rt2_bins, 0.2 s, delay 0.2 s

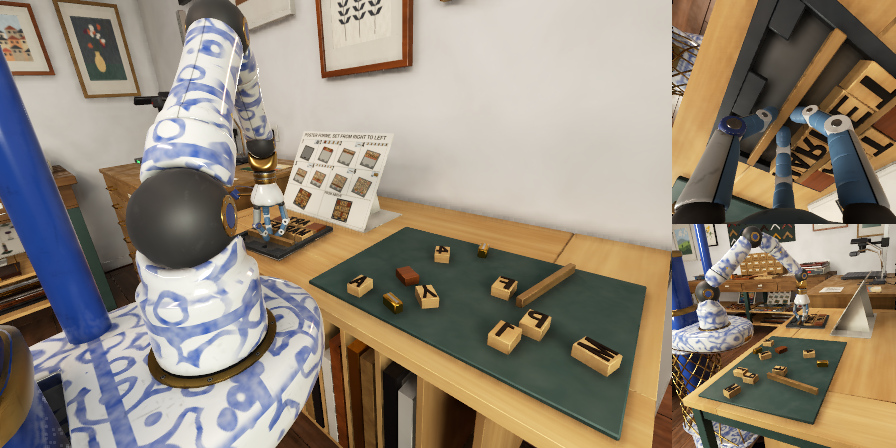R 378 384 29, -4 1 -100, 98 17 -4, 17, tips 0 -16 149, 15 8 147, -15 8 146. Base. Camera -40 -371 372, 62 70 -36, 73 -68 -7

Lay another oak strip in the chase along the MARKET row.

0 128 128 128 128 128 128 222 128 123 129 130 130 128 126 131 129 128 128 128
